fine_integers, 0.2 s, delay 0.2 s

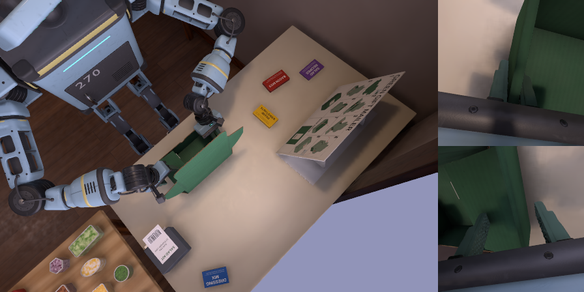R 471 -78 84, 1 34 -94, -2 -94 -34, 64. L 481 168 29, 51 -1 -86, -1 -100 1, 10. Base. Camera 808 -20 1049, -28 16 -95, 68 73 -9
47142,-7772,8398,-27972,289,-73,6382,48131,16821,2852,30244,-134,8213,960,0,0,0

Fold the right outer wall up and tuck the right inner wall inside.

47281,-6007,7431,-28656,398,-961,4629,48198,16728,2230,30140,-85,8445,880,7,-12,-4
